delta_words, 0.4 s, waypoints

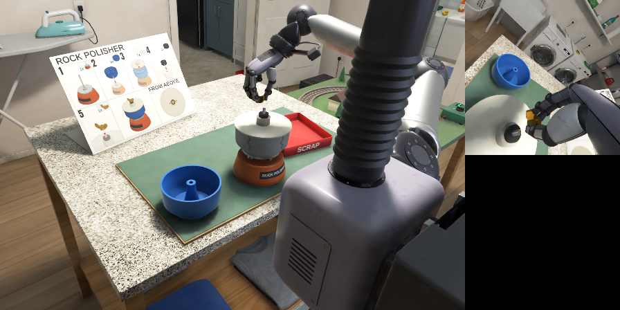R 75 352 813, 0 100 0, -96 0 -28, 11, tips 13 24 104, 20 46 105, 6 49 106, -9 36 47. Base. Camera 1471, 1 54 84, 100 -3 0

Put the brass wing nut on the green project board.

R left 67 down 33 near 14 cw 33 close 11t501511497i499496499m500494498r500500500 B500500500
